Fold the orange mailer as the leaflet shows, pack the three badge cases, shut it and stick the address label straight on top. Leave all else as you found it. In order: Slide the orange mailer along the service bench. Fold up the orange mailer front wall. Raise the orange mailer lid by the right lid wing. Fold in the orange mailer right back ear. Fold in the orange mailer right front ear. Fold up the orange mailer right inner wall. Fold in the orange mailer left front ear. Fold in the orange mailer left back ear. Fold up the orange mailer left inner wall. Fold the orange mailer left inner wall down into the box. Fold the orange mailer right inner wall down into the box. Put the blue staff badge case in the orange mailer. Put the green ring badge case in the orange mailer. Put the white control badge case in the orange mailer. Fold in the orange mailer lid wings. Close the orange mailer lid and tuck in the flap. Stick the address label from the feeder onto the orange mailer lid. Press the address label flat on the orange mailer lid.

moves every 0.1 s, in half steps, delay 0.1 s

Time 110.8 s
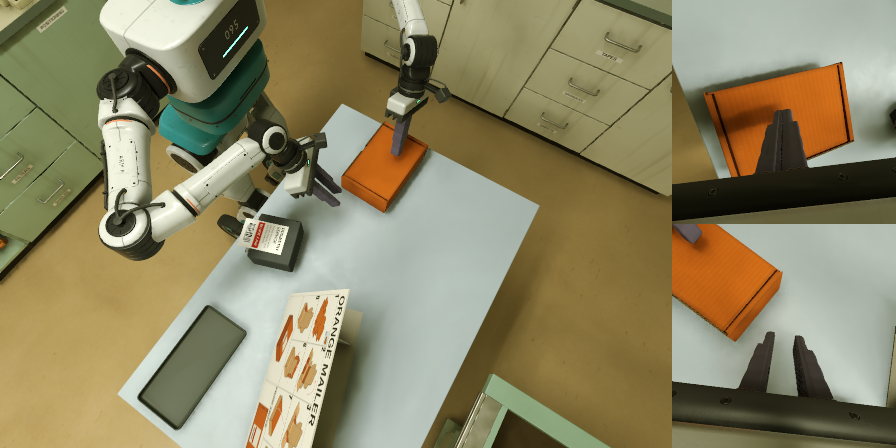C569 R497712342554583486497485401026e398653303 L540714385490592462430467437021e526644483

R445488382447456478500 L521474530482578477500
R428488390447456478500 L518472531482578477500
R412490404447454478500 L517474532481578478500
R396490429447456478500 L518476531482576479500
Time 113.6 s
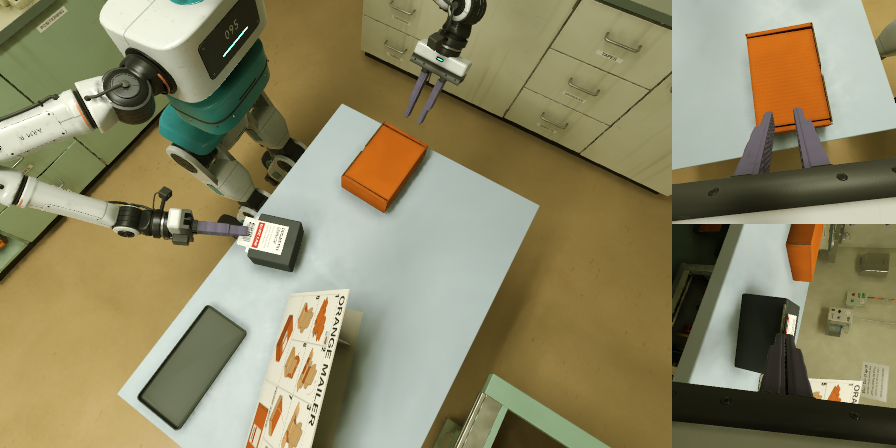C569 R443718329596529499529404493000e330641336 L549701400470587460419500559027e527649488

R482454505
R486442500
R527442472499504502500
R576448444501506503500
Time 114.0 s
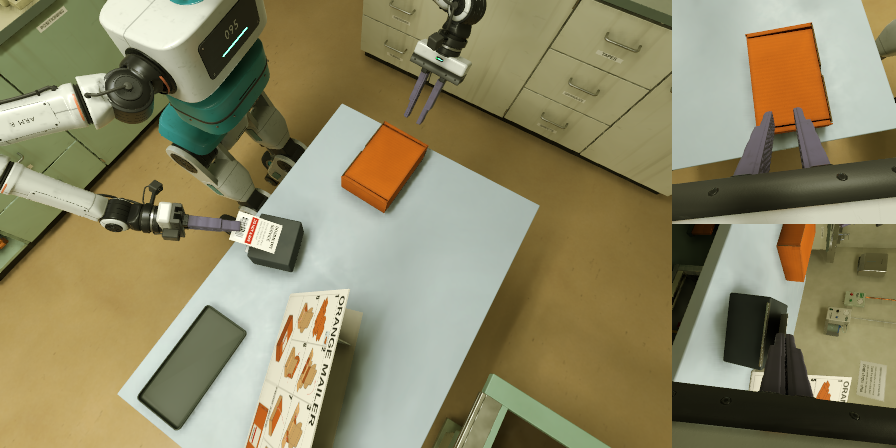C569 R440709329596529499529405493000e329632342 L549701400470587460419500559027e527649488

R605452436502510504500
R606458442503512507500
R583468467504510505500
R558482487502508504500e501604479
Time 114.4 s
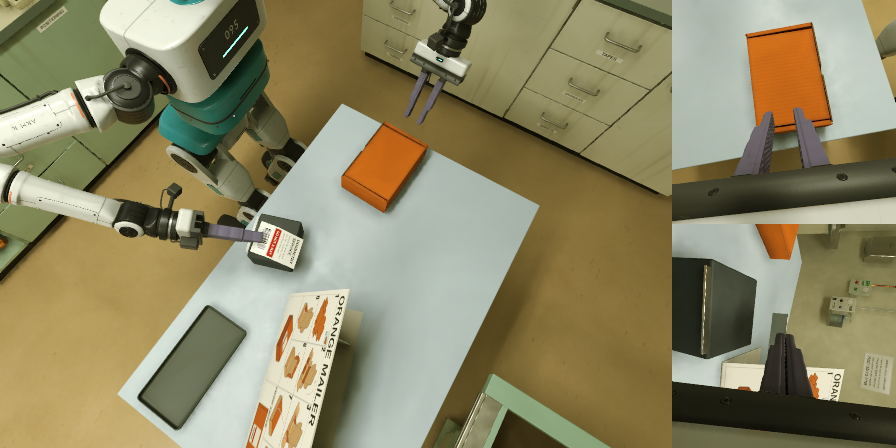C569 R459699317594533494532406490000e332639334 L549701400471587460419500559027e527649488

R546490498501506503500e506600483 L500500500e501502498
R545492500e521574475 Le501492498
R545492500501504503500e532546468
R552492504502506504500e547526456
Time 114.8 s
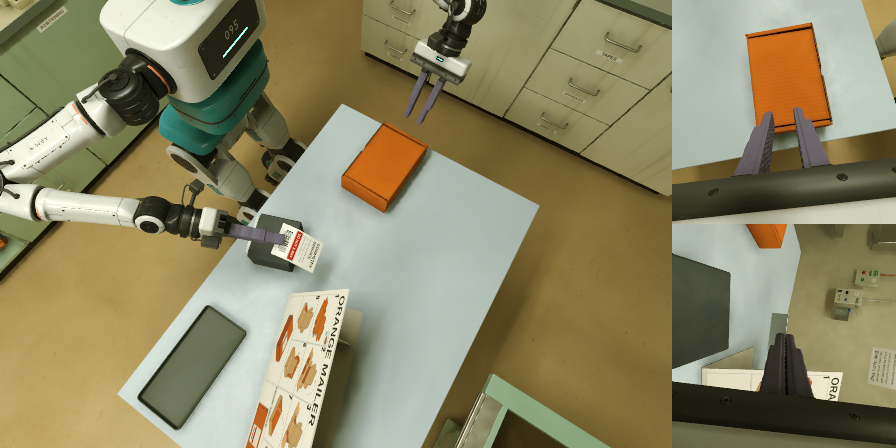C569 R471696315593535491534407487000e334658329 L549701400470587460419500559027e526649488

R574494518502508504500e581506433
R592496530501510506500
R588494537501510506500
R571494541502510504500
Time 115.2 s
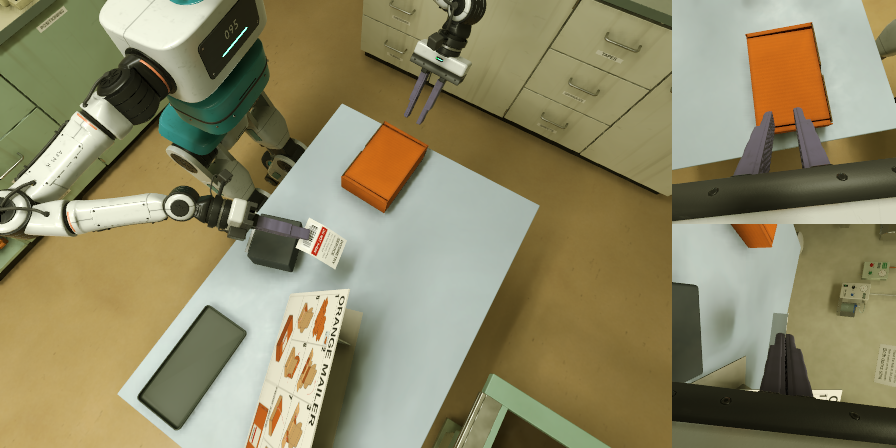C569 R486695319591539486537408484000e352659315 L549701400471587460419500559027e526648488

R563498547502508504500e617466458 Le501500498
R564500560504508505500e631480470
R567502585506512506500
R567500607505512508500
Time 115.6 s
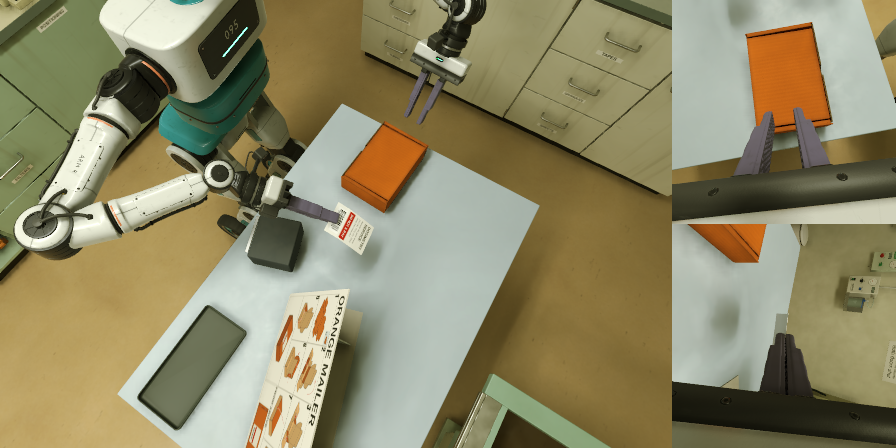C569 R501695329588543481539410480000e379650304 L549701400471587460419500559027e526648488

R561506620504512509500e702476529
R556512621502514508500e699482556
R553518622503512507500e681486580
R550528622503510507500e658496594
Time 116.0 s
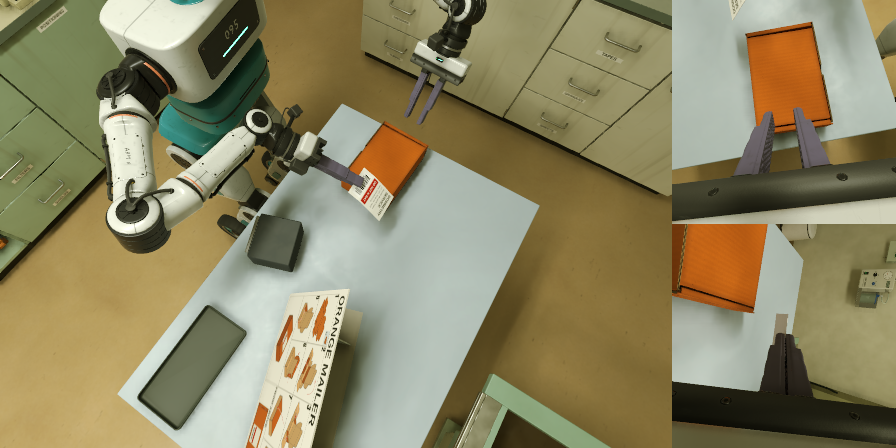C569 R515696354583548473542413474000e421646309 L549701400471587460419500559027e526648488

R550538619501506506500e635516605
R540536601501504503500
R519520555
R504504517
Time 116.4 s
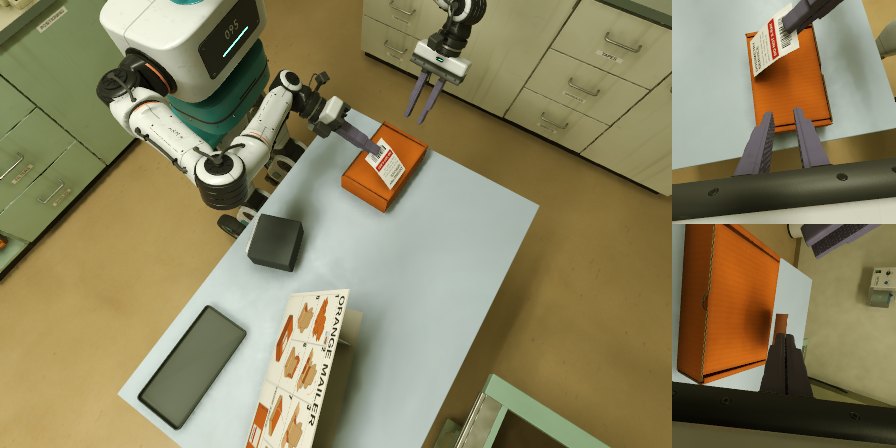C569 R526703378580552469543415470000e450648330 L549701400470587460419500559027e526648488

R500500500
hold
R496512502 L494504487505500496500
R487542509 L477514447516500489500
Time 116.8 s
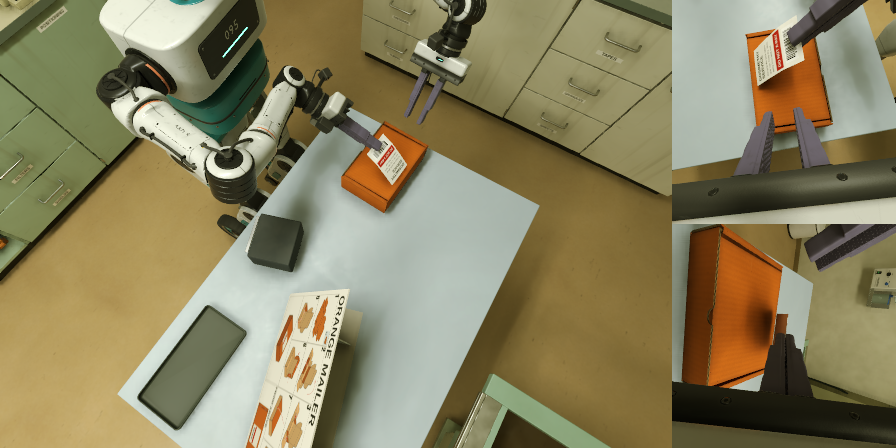C569 R526703380580552469543415470000e452649331 L549701400470587460419500559027e526648488

R481562511 L459524412526500481500
R482558510 L451534405531498477500
R485544509 L453546418529498476500
R490532508 L452566438528498478500
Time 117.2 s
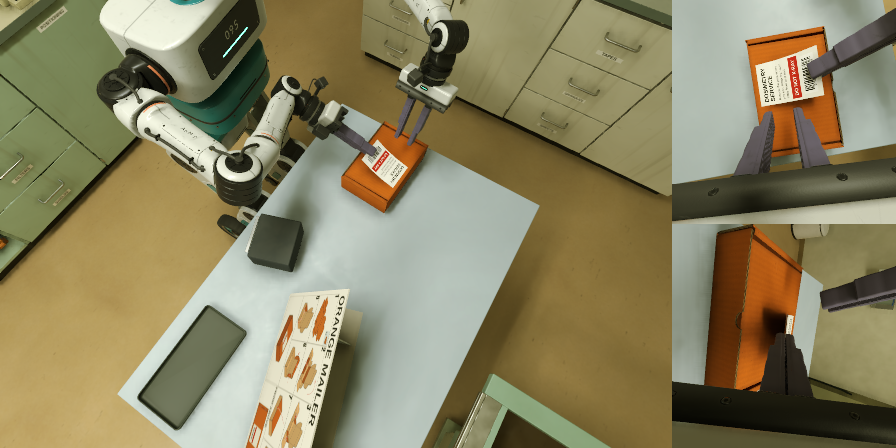C569 R523714382580552469543415470000e454655333 L542706384481595476419499559027e524644470

R495520504 L458574459523498482500
R499510502 L477558481514498490500
L496542495
L502536501
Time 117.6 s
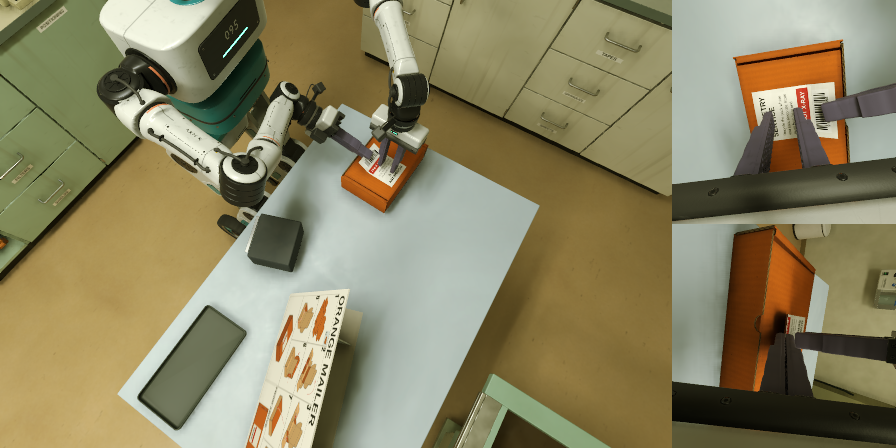C569 R522719383580551469543415470000e454659334 L533720375494600492418500558027e518646453

R500498500500500500510 L500530500
R500498500500500500509 L499530502
hold
hold
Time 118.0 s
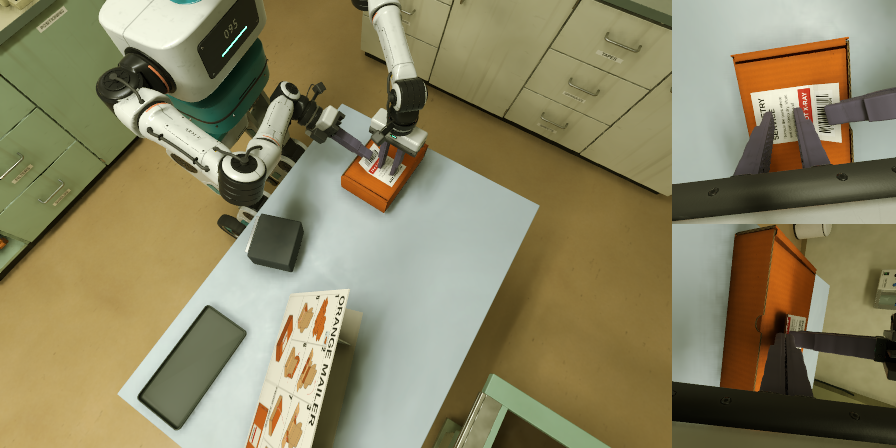C569 R522719383580552469543415470000e454659334 L534722375495600492418500557027e518648452

hold
hold
R493496503e503486502
R476490511e513462513
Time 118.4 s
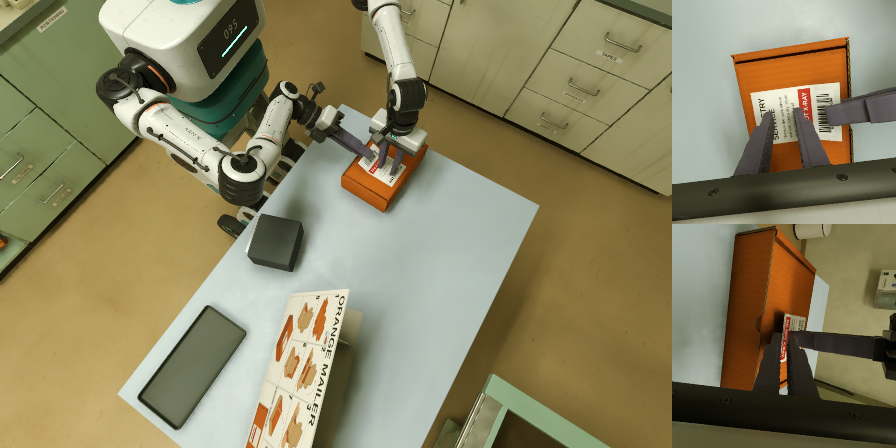C569 R521719383580552469543415470008e454659334 L534722375495600492418500557027e518648452

R463480517502500501528e515446521 L496520502
R469466516e513436525 L488498507
R477454514e507440519 L476484515
R479448515e503442518 L461486527
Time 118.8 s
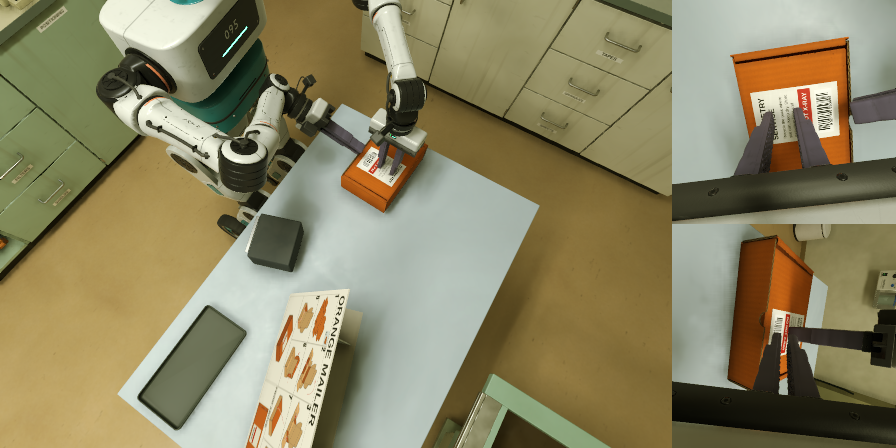C569 R515714386580552469543415469018e457648338 L533722375495600493418500557027e519647453

R483456513e501444517 L458502528
R491478506e500464514 L475518517
Re501490506 L494522506
L500524500
